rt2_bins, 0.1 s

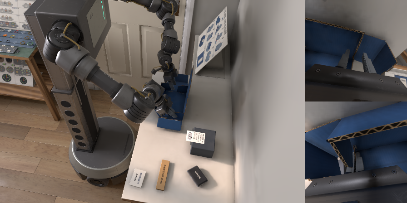R 524 -116 41, 66 -3 -75, 4 100 0, 2. L 492 95 54, 30 -5 -95, 6 100 -3, 38. Base. Camera 542 -981 1156, -10 64 -76, 99 16 0

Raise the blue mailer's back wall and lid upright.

0 128 128 128 128 128 128 255 125 128 124 128 113 127 168 128 128 128
